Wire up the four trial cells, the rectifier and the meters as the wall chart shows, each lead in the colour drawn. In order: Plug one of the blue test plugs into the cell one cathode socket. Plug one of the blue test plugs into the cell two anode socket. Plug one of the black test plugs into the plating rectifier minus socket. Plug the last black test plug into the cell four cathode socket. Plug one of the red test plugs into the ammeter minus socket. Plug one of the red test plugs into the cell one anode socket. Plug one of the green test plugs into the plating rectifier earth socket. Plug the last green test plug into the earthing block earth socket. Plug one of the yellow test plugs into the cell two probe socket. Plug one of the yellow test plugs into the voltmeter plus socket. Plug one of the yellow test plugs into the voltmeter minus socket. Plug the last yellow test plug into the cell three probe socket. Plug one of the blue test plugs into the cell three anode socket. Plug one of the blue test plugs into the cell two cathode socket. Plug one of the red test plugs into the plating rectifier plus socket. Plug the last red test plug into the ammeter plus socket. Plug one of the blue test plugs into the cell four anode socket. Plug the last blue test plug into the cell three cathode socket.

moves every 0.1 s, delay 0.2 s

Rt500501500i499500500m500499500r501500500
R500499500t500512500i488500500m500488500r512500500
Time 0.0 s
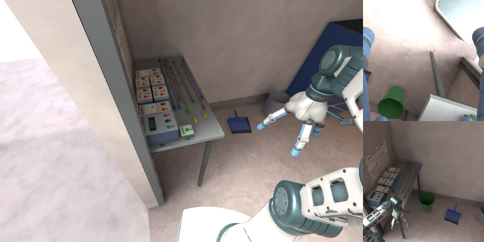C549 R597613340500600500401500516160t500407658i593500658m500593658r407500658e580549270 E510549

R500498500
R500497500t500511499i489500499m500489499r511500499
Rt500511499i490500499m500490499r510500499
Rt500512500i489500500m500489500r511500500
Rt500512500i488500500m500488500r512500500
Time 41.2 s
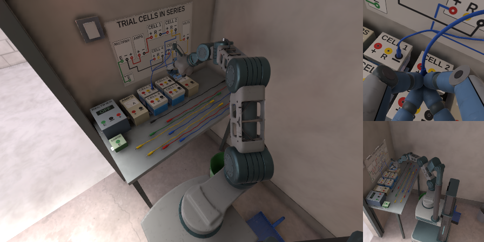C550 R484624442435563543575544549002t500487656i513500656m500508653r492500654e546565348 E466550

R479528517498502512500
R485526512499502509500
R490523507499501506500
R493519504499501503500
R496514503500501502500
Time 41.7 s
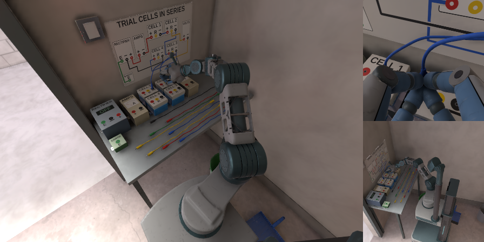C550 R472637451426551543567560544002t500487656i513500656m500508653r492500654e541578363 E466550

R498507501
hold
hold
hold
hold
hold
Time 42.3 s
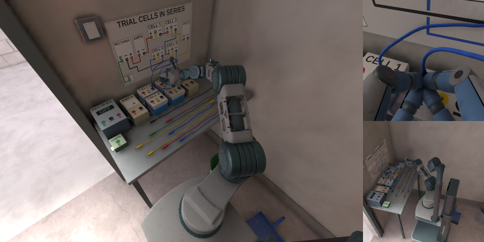C550 R470643453424549544565563543002t500487656i513500656m500508653r492500654e540581366 E466550

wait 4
R499501500501499500500e501504500
R499502500502499499500e501505499
R500503500
R500503500
R499503500
R499503500
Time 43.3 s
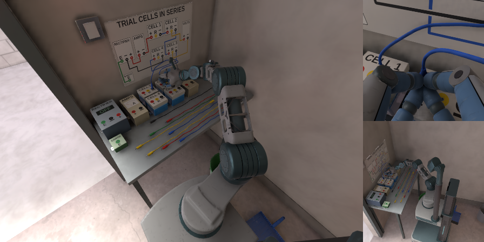C550 R470644453424549544565561544002t500487656i513500656m500508653r492500654e540583366 E466550

R500503500
R500503500
R500502500
R500502499
hold
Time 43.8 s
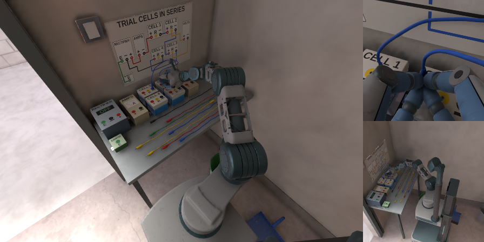C550 R470645453424549544565561545002t500487656i513500656m500508653r492500654e540583367 E466550

hold
hold
hold
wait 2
R501499500497500495500t500533474i453500454m500460460r541500459
R502499499494500490500t500534472i453500452m500459458r542500457
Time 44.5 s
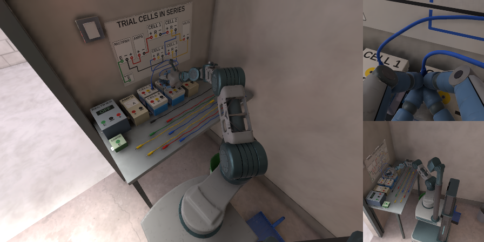C550 R470646452424549544565561545002t500487656i513500656m500508653r492500654e540583367 E466550

R502498499493500488500
R503499499493501488500i452500451m500459457
R503500499496500492500
R503503499498500496500
R503506499
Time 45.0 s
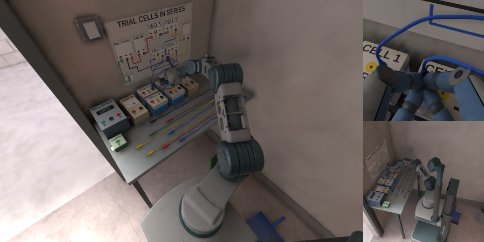C550 R470645452431561540573556540002t500487656i513500656m500508653r492500653e537579366 E466550

R503509499
R503511499
R503509499
R503510499
R503510499
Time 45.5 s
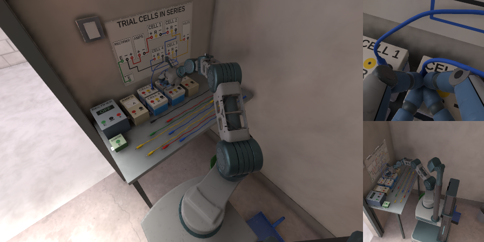C550 R471647452434565539575553540002t500487656i513500656m500508653r492500653e536579367 E466550

hold
hold
hold
hold
hold
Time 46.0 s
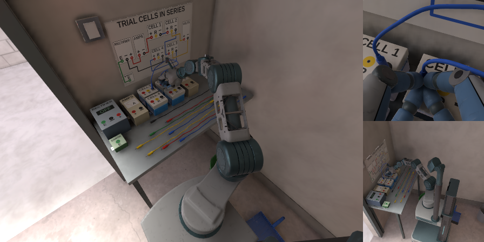C550 R471648452434564539575553540002t500487656i513500656m500508653r492500653e536580367 E466550

R502508499
R502509499
R502506499499500499500
R501503500
R501501500499500499500
R500500500500500500500i452500452m500459458
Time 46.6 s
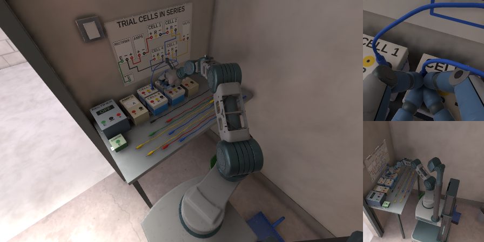C550 R471648452434564539575553540002t500487656i513500656m500508653r492500653e536580367 E466550

R500499500t500526481i461500467m500468472r533500472
Rt500509494i483500489m500490493r511500493
Rt500496501i503500500m500508503r492500503
Rt500494502i506500501m500510504r490500504
R499499500t500494502i507500502
